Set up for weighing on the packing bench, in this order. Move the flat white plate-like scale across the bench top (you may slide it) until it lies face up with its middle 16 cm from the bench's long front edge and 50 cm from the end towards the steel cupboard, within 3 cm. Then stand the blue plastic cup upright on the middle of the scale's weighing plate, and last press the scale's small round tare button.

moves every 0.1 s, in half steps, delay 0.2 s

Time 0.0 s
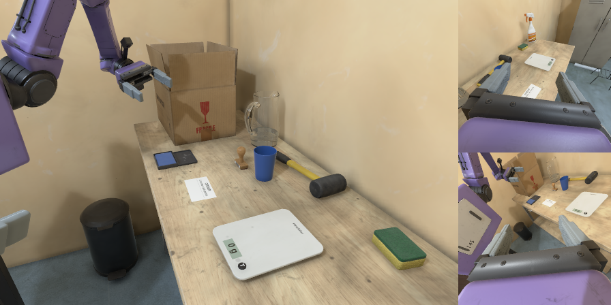C526 R437542307514529595595525479094e353492248 L448548452574528439433521428094e416471429

hold
R500506500 L500506500
R500520500e500518500 L500520500e502518501
R500538500e500536500 L500538500e501536502
R500556500e502552501 L500554500e503552503
R500560500e502556499 L500560500e503558505
R500560500e502556499 L500560500e503558503
R500552500e498554499 L500552500e498554499
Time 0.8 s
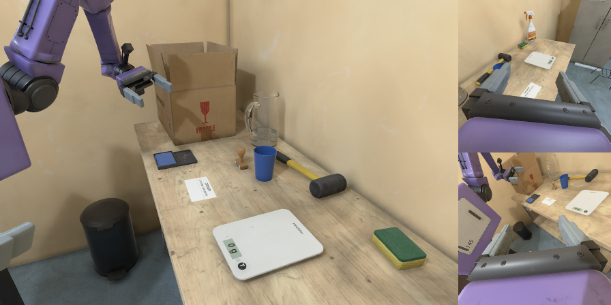C526 R437549307514529595595525479094e354499248 L448555452574528439433521428094e417478430

R500538500e496546501 L500538500e492544491
hold
hold
hold
hold
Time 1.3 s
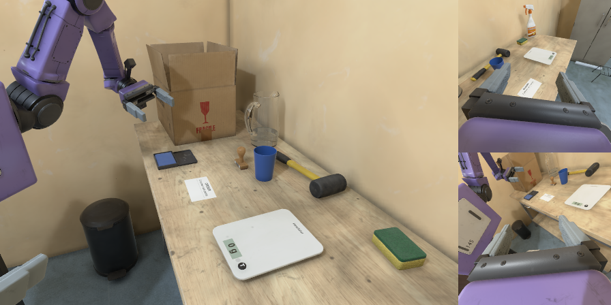C526 R437557307514529595595525479094e353507248 L448563452574528439433521428094e416486429

hold
L521506492499496502494
L545510482499492504484
L578516468498486508500e522508446
L601522461499482510489e527512429
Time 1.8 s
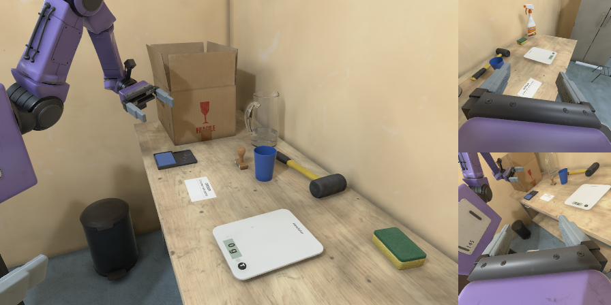C526 R437557307514529595595525479094e353507248 L450564451575528440434520428078e417486428

L618526453499478510500e530516419
L625528451499476512489e526518416
L625528451497476512500e523520415
L625528451497476512489e514520423
L625528451497476512500e506514437
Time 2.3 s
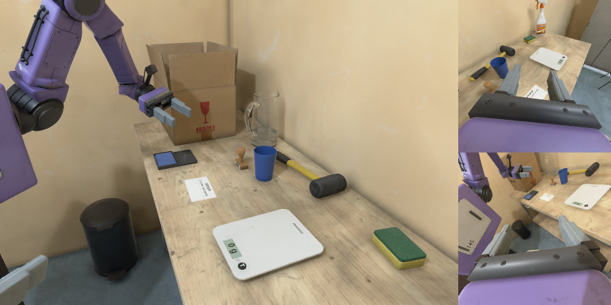C526 R437557307514529595595525479094e353507248 L471568443580533449443515419056e422489412

L625528449499474512489e503512447
L625528449499474512500e503512455
L624528446499474512488e506516458
L621530443499474512500e507518462
L618530438499472512487e510522459
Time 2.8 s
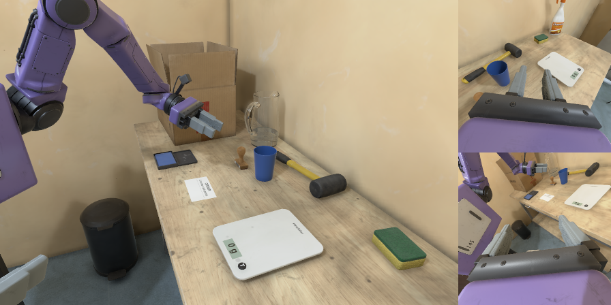C526 R437557307514529595595525479094e353507248 L497574433584539463456509411022e424492402

L613532433498472514500e513530448
L609532425498470514492e514536444
L603534419498470514500e512540443
L597536411498468514500e511536455
L586538406497466516500
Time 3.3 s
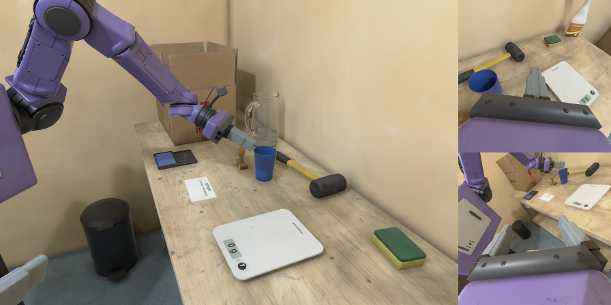C526 R437557307514530595595525478094e353507248 L518580422586546476471505404000e426497394

L576538397496466515500
L561540391495464517500e502552434
L549542383497464518500e502554436
L534542377497464518500e500552444
L522542373497466518500e505544462
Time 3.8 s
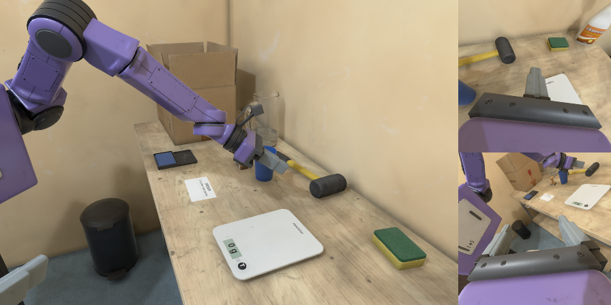C526 R437557307514530595595525479094e353507248 L536588403584555495493501400000e428505384

L512542374497466516500e516540482
L509540376497466516500e531542501
L509540376497464516500e545556511
L512538381496464515500e551578511
L514548400496470513500
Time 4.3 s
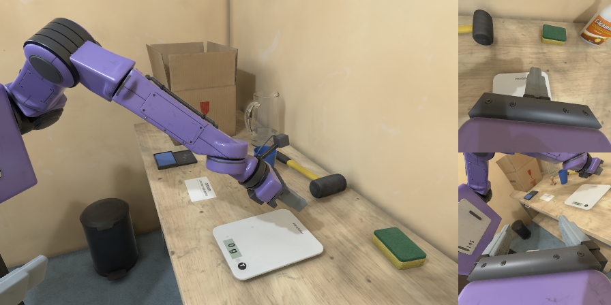C526 R437557307514529595595525479094e353507248 L541598375574566515520499402000e432517378

L519556428497476512500
L523560463
L526554489
L520538502
hold
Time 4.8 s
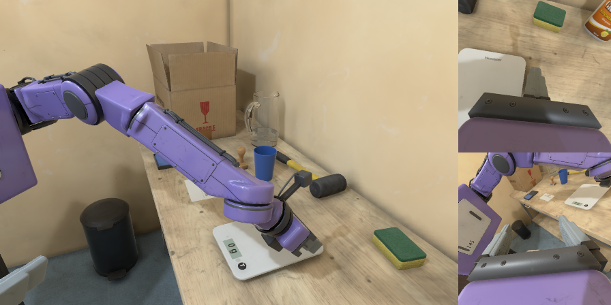C526 R437557307514529595595525479094e353507248 L545609358564572526538500407000e441538378

hold
hold
hold
hold
hold
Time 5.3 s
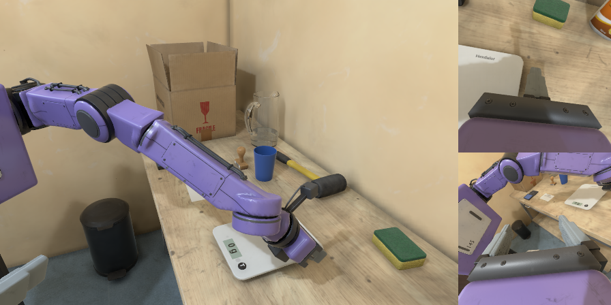C526 R437557307514529595595525479094e353507248 L547612358564572526538500407000e442541379

L498520501
L496538507
L490546520
L485538537500496500500
L476522560500484500500
L467510578500472500500
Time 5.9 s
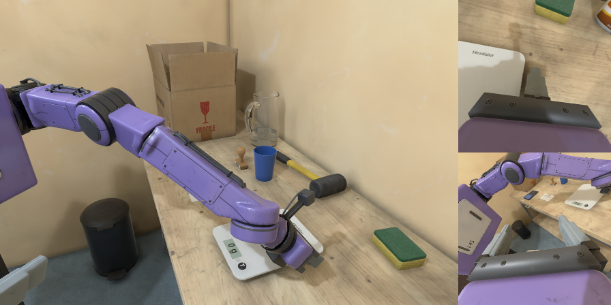C526 R438557307514529595595525479094e353507248 L546618361564572526538500407000e442542379

L459502592500460500500
L450502600500456500500
L443502602500452500500
R499498504 L438502599502454501500
L441500583502458501500
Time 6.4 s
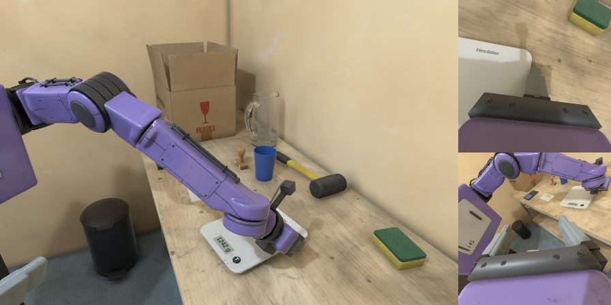C526 R438557307514529595595525479094e353507248 L538620378556572541559499419000e441534379

L446498565501466502500
L463498541499478502500
L479498521500488500500
hold
L498500501
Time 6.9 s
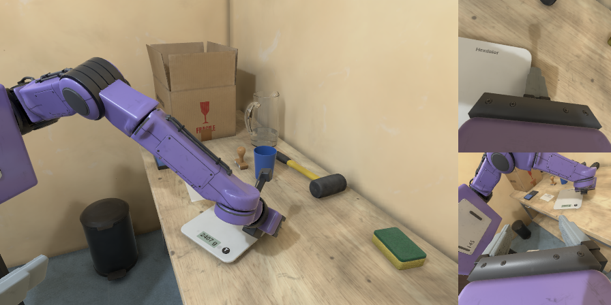C526 R437557307514529595595525479094e353507248 L529620390546572552575499434000e439529378

hold
L500500500
L502486499
L508458494
L506434508499502502517
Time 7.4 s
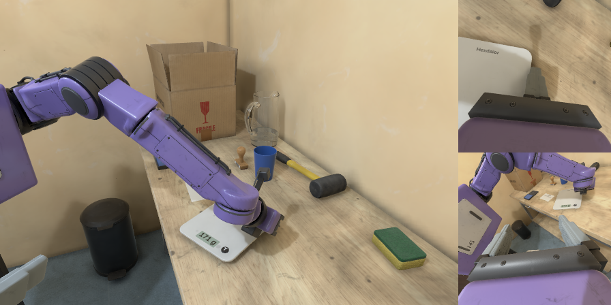C526 R437557307514529595595525479094e353507248 L529620390546572553576500435000e439529378

L493422540499508502500
L478426577499514502524
L465436605499520502500
L457444619499522502520
L452450623499522502500
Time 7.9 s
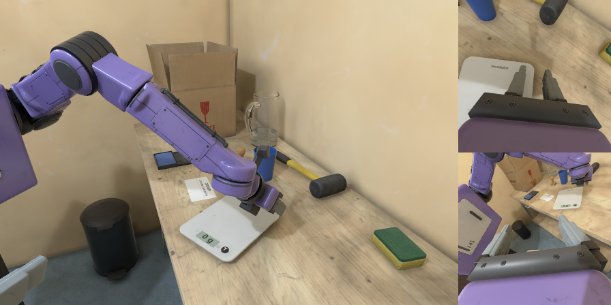C526 R437557307514529595595525479094e353507248 L527606400549572549571500430036e435514383

L453452626499522502524
L453456626499524504500
L458458629497528503513
L464462631497532503500
L478470627497536503500
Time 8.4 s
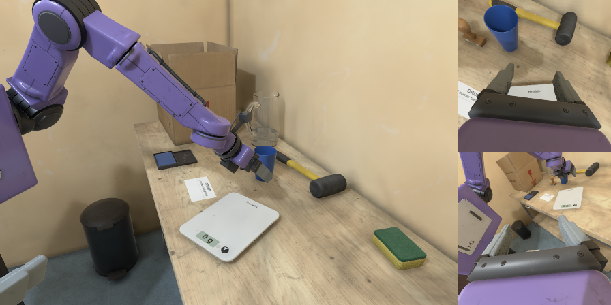C526 R437557307514529595595525479094e353507248 L518596425555573540558500418093e427498394

L493480617498542506500
L508490600498544506500
L515498584499542504500
L516502559498532501500
L511502534e491504602
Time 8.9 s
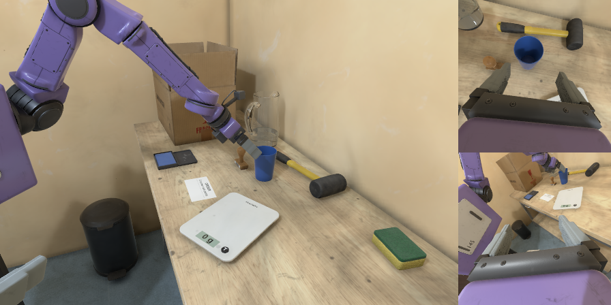C526 R437557307514529595595525479094e353507248 L516592448562576521532500405094e425491418

L505500512500508500500e495504553
Le499500516
hold
hold
hold
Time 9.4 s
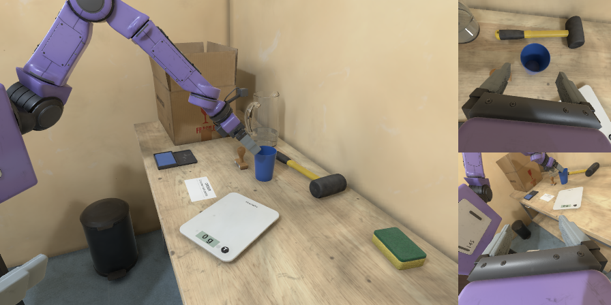C526 R437557307514529595595525479094e353507248 L517592452563576516524500403094e424492431

hold
L513516504
L529534506e530532527
L545554511
L552562515500500500497
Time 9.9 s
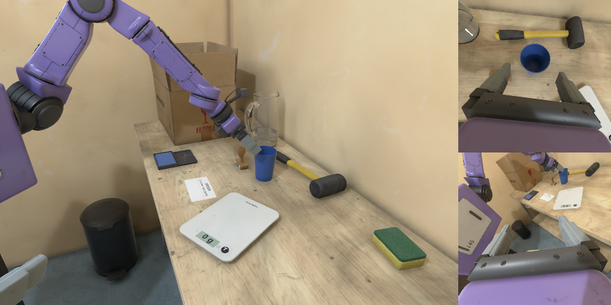C526 R437557307514529595595525479094e353507248 L518593452563576516524500403094e424492431

L549558516
L542548512
L535538510501500498497
L529532506e529536500
L521522506498500499497e520524495
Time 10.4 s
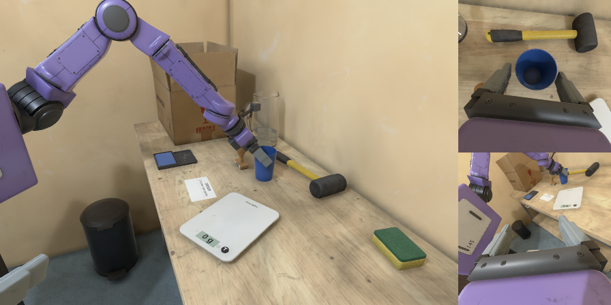C526 R437557307514529595595525479094e353507248 L528605455563576516524500403088e435504437

Le514512489
L504502499500500500497
Le500500500
L500498500500500500497
L499500502500500500500
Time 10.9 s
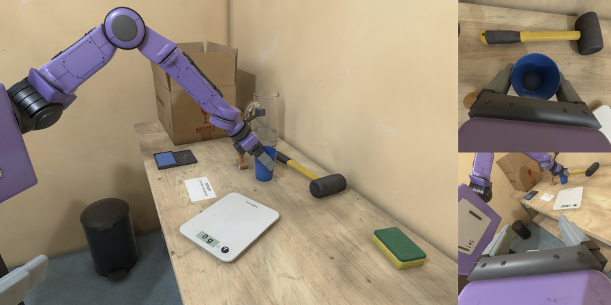C526 R437557307514529595595525479094e353507248 L531608456563576516524500403082e438507437

L500500500500500500497
L500500500
L500500500500500500497
hold
hold
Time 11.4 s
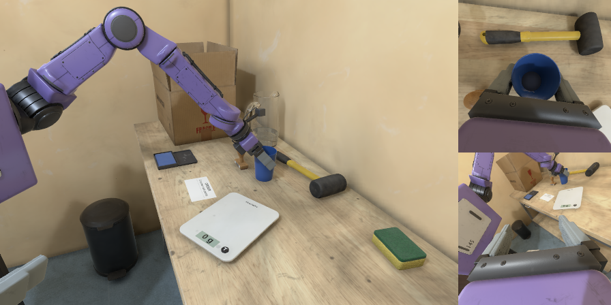C526 R437557307514529595595525479094e353507248 L531608456563576516524500403076e438507435

L498496499
L496476499e499484452
L492452498e496472413
L488436497e492468398
L487434496e488472413
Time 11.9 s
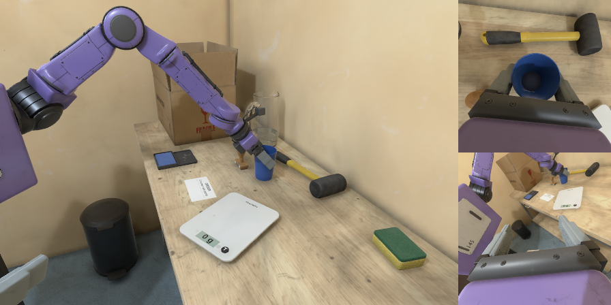C526 R437557307514530595595525479094e353507248 L531607456563576516524500403076e438507434

L490454497
hold
hold
hold
hold
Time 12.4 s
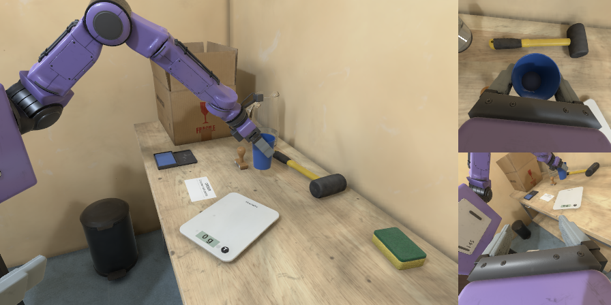C526 R437557307514529595595525479094e353507248 L529597455563576516524500403076e436502419

hold
hold
L490500478
L480500453
L469498420500502500500
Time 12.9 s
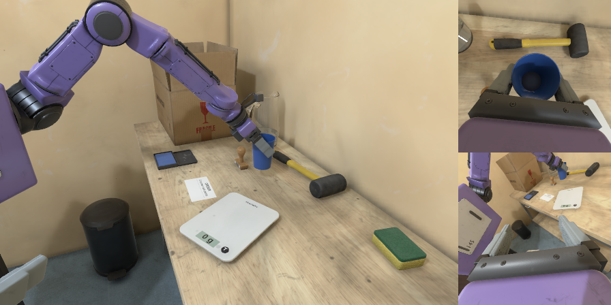C526 R437557307514529595595525479094e353507248 L529597455563576516524500403076e436501418

L459500398e455460562
L451498382500504500500
L449498375500504500500
L449498373500506500500
L450498371500506500500
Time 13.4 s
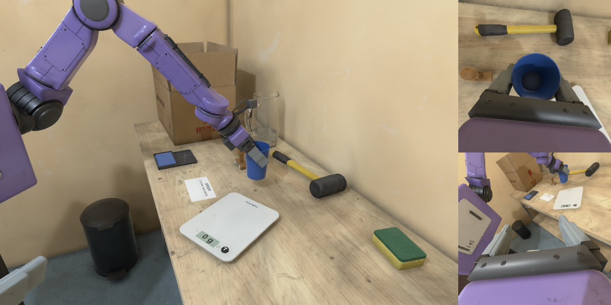C526 R437557307514529595595525479094e353507248 L521597435563576515523500403076e428494426

L450500371
L449500373500504500500e485484450
L452502384500504500500e488488447
L457506398e492492448
L467516422e501500461
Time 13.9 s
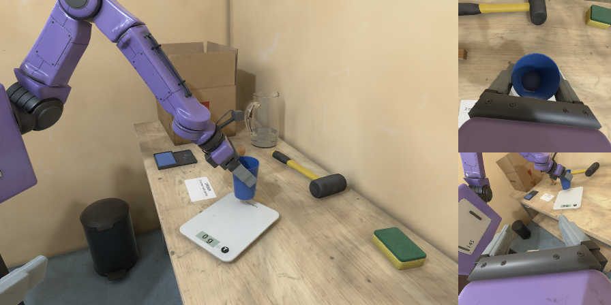C526 R437557307514529595595525479094e353507248 L511597409564576513520500402076e425491419

L478528446498502501500e512510474
L487538471
L495540488
L499530498
L500516500
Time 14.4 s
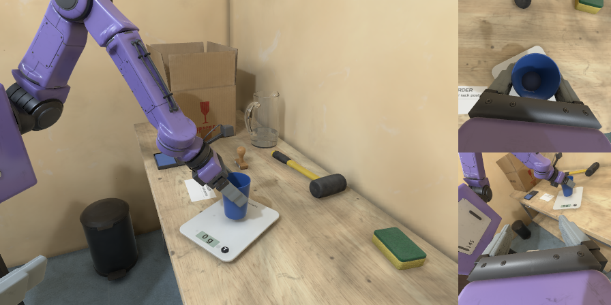C526 R437557307514529595595525479094e353507248 L506602398564576512519500402076e427493414

hold
L498502499500500500518
hold
L502502501
hold
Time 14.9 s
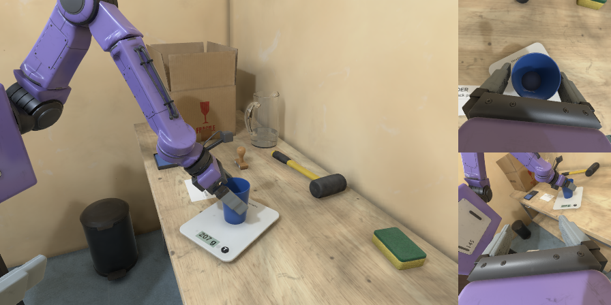C526 R437557307514529595595525479094e353507248 L506604398564576512519500402094e428494414

hold
hold
L472498496
L443496490
L410496480
